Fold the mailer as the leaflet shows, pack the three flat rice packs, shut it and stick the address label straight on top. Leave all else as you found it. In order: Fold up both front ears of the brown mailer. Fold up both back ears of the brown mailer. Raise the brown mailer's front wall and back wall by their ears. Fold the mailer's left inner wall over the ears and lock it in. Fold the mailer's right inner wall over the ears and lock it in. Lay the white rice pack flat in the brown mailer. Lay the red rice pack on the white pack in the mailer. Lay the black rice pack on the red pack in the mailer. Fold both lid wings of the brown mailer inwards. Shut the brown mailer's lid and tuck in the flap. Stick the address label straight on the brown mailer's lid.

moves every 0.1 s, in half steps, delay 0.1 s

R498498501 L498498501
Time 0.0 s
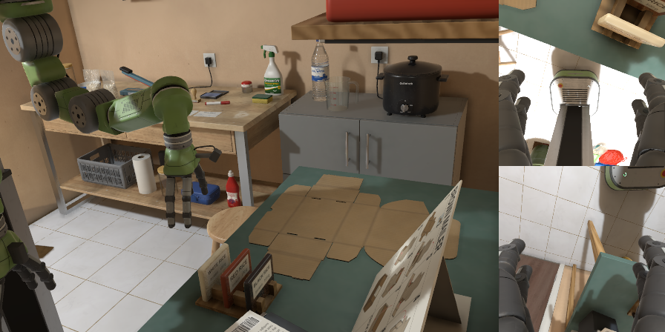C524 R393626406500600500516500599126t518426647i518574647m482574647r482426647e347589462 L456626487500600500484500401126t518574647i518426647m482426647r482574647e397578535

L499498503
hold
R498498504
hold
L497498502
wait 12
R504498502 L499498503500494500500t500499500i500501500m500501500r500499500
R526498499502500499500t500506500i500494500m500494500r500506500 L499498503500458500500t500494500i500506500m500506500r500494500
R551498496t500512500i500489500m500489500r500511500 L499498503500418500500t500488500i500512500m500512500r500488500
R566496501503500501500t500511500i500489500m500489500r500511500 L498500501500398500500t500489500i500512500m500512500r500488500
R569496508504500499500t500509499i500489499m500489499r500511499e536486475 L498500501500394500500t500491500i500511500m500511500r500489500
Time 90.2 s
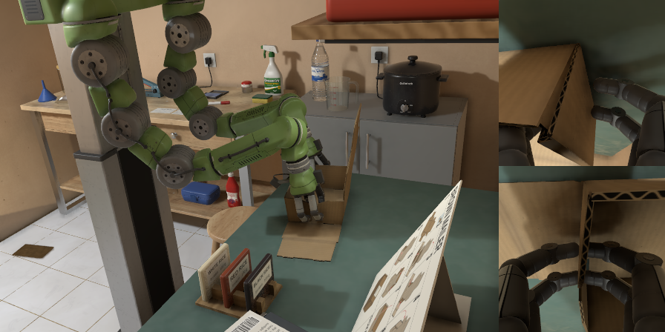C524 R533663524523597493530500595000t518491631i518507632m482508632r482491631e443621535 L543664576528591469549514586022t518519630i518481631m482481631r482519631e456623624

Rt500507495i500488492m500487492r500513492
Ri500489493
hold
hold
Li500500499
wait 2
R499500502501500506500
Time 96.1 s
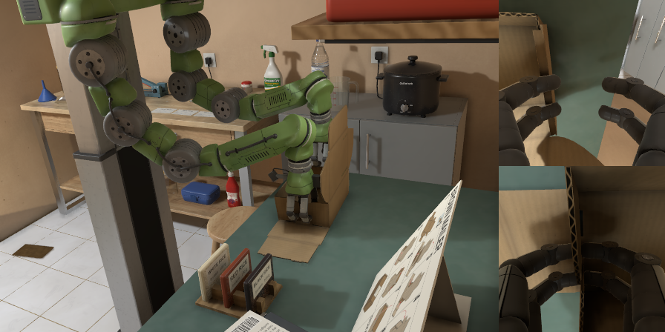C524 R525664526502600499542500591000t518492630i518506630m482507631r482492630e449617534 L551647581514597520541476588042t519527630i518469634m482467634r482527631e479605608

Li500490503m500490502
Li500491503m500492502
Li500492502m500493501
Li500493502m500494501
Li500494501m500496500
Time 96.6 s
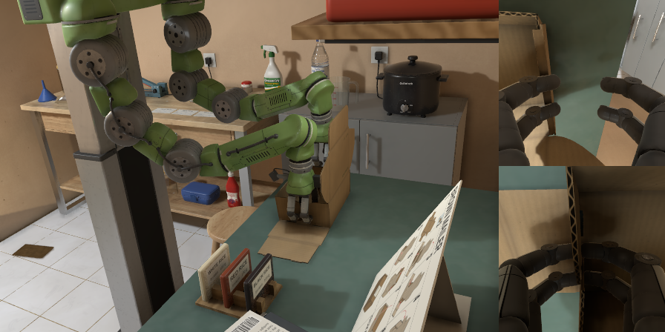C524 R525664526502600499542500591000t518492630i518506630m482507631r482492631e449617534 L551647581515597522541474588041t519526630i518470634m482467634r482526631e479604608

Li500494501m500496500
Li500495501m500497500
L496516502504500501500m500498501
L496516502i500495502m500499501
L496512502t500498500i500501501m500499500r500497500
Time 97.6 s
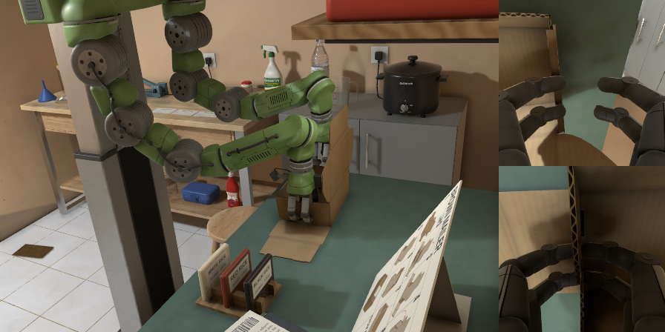C524 R526664526502600499542500591000t518492630i518506630m482507631r482492630e449617534 L549646579510598518542479588031t519523630i518476631m482475631r482522631e479603608

L477532481473502496500t500501499i500503499m500503499r500497499
L482538491472502487500t500496497i500510496m500509496r500491496
L488544496474502481500t499500500i500502500m500502500r500498500
L493550499476502478500t500495499i500506498m500507498r500495498
L494554501480502476500t500501502i500495502m500496502r500505502
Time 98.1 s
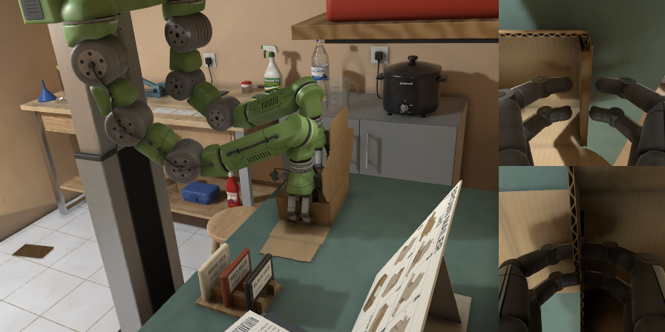C524 R526664526502600499542500591000t518492630i518506630m482507631r482492630e449617534 L544655574514599495543498590021t518520629i518484628m482483628r482516628e471614614

L494556501483500476500r500506502
L494554501486500479500i500495502
L497532500m500498501r500503501
L499512502497500495500r500499500
Lr500499500
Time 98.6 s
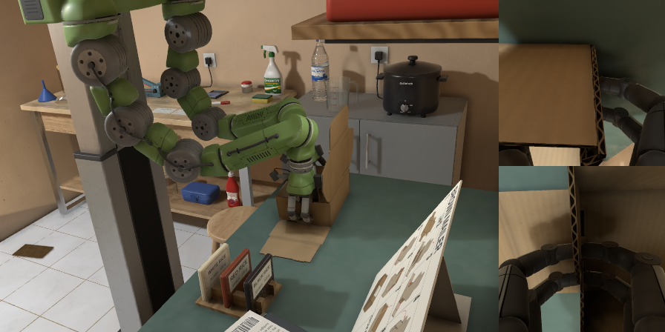C524 R526664526502600499542500591000t518492630i518506630m482507631r482492630e449617534 L543667573531593482544503590025t518521631i518480630m482479630r482522631e459623622

L499502502
L502500501501500498500
L507494501501498496500
L514488501500498490500i500499502
L517484501501496486500i500499501
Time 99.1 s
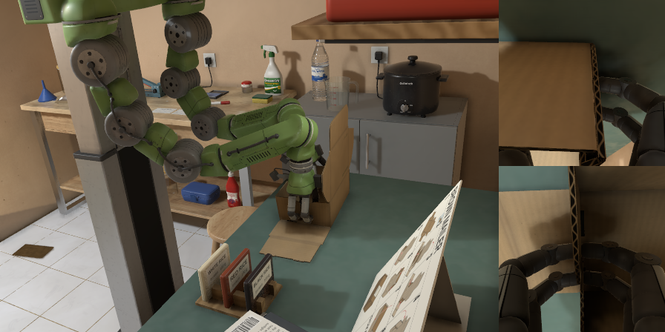C524 R526664526502600499542500591000t518492630i518506630m482507631r482492630e449617534 L544666573533593482543502590026t518521631i518479630m482479630r482521631e458623622

L517486498501496483500
L517490495502494481500i500501499
L514496496502494481500
L508504496
L501512498
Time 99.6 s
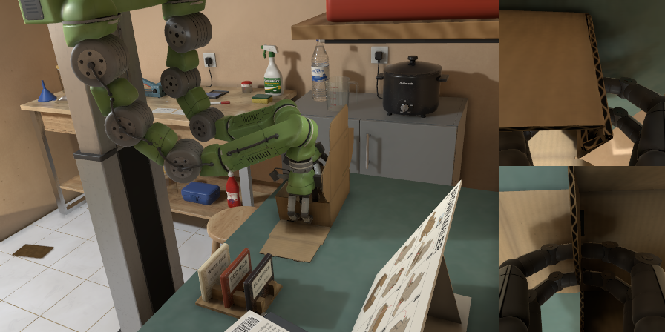C524 R526664526502600499542500591000t518492630i518506630m482507631r482492630e449617534 L549664573545588485540496592027t518521631i518479631m482479630r482521631e456624623

L500510500501500498500
hold
Rr500519487 L497500500
hold
L500500500498500499500
L503500500495500493500
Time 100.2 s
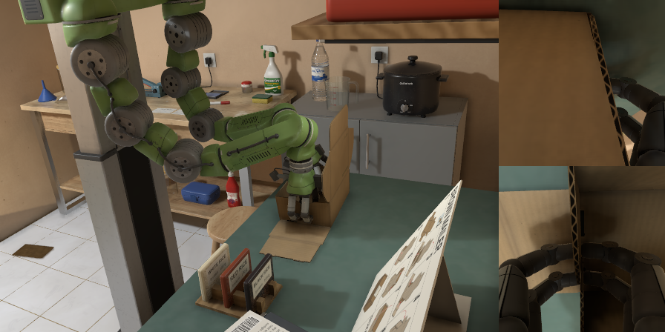C524 R526664526502600499542500591000t518492630i518506630m482507631r482492630e449617534 L550665572548587486539494592026t518521631i518479630m482479630r482521631e456624623

L507498498493500489500
L508500496493502487500
L508500496493502487500
hold
hold
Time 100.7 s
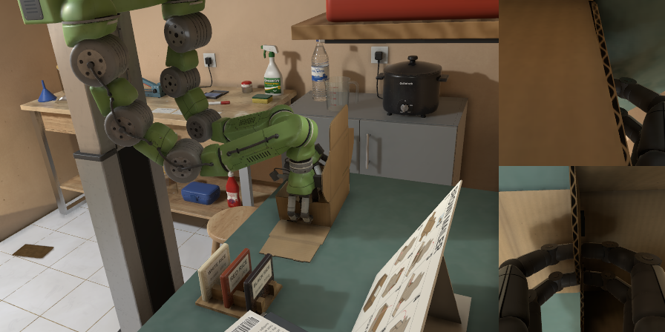C524 R526664526502600499542500591000t518492630i518506630m482507631r482493630e450617534 L551664572554583482539495592026t518521631i518479630m482479630r482521631e454625625

hold
Lt500497500i500503500m500503500r500496500
Lt500495500i500505500m500505500r500495500
Lr500495500
Lt500496500i500505500m500505500r500495500
Lt500497500i500505500m500505500r500495500
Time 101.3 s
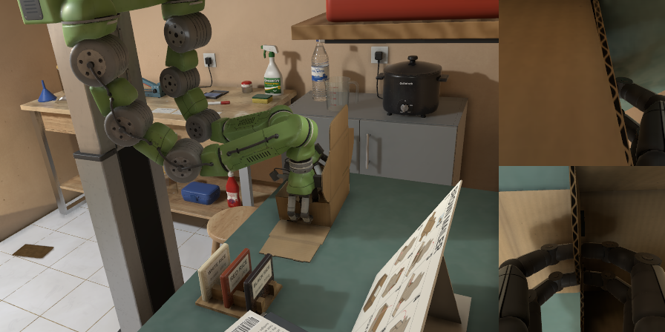C524 R526664526502600499542500591000t518492630i518506630m482507631r482493630e450617534 L551664571555582481539495592020t518518631i518482630m482482630r482518631e453625625

Lt500497500i500505500m500505500r500495500
Lt500497500i500505500m500505500r500495500
Lt500496500i500505500m500505500r500495500
Lt500496500i500499500m500505500r500500499
Lt500496500i500499500m500499500r500500499
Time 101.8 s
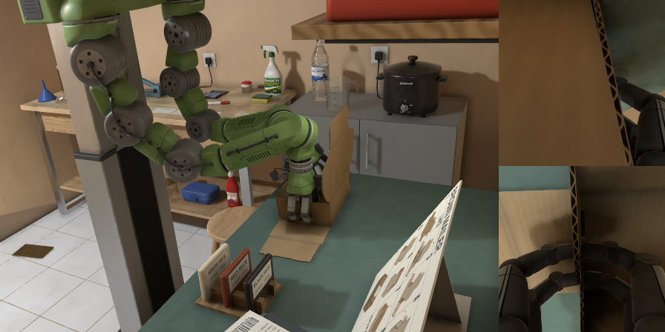C524 R526664526502600499542500591000t518492630i518506630m482507631r482492630e450617534 L551664571555582481539495592009t518513631i518488631m482488631r482512631e453625625

Lt500498498i500506497m500506497r500493496
Lt500493494i500515492m500514491r500484491
Lt500488491i500522486m500521485r500478486
Lt500487490i500521485m500521484r500478485
Lt500488491
L502506501i500521486m500521485
hold
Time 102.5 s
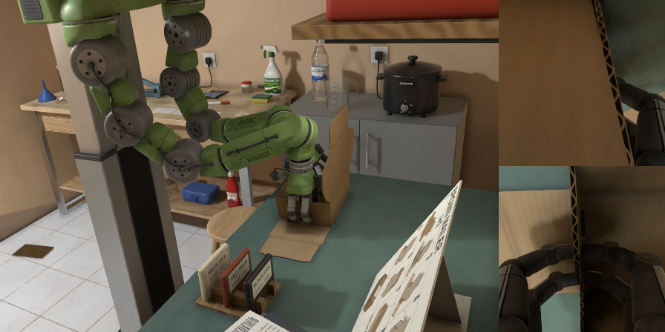C524 R526664526502600499542500591000t518492630i518506630m482507631r482493630e450617534 L551664571555582481539495592004t519510630i518490630m482490630r482511630e453625625

hold
L502514501498500496500
L502522501
L502530501498500496500
L502538501
hold
L503538503498500493500
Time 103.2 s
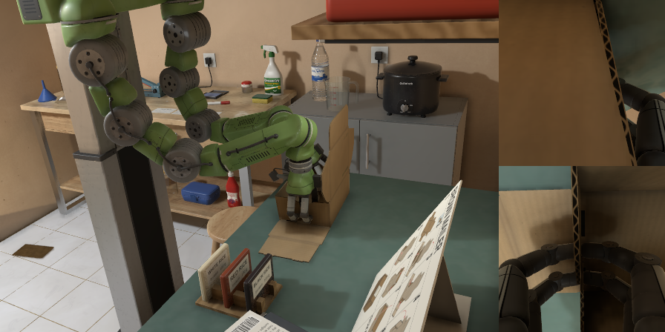C524 R525664526502600499542500591000t518492630i518506630m482507631r482492630e450617534 L551664571555581481539496592004t519511630i518490630m482490630r482511630e454625625

hold
L503538503498500496500
hold
hold
L500530503t500491494i500516490m500516490r500483490
